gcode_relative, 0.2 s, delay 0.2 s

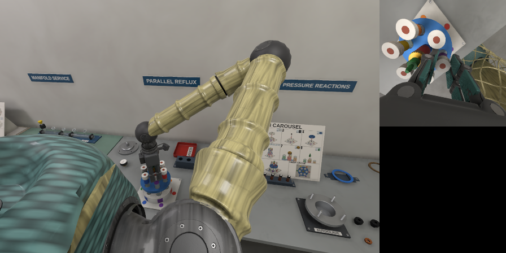R 506 -41 182, 0 0 -100, -94 -35 0, 28. Base. Camera -48 -234 789, 84 4 -54, 3 -100 -4

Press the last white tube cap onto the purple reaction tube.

G91 G1 X0.0 Y0.0 Z0.0 A0.0 B0.0 C0.0 S14.7
